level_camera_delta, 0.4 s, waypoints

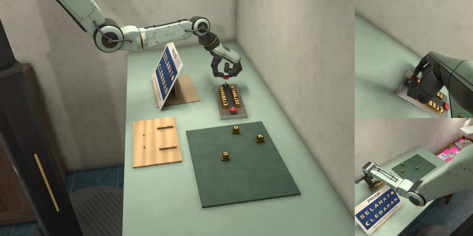R 148 697 1294, -8 100 0, 100 8 3, 8, tips 22 37 128, 24 75 130, 8 54 76, -13 51 68. Base. Camera 757, -5 56 83, 100 8 0

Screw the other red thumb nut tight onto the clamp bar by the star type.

R499511500500500499492t501507497i501493497m500500501r500499501 B500500500
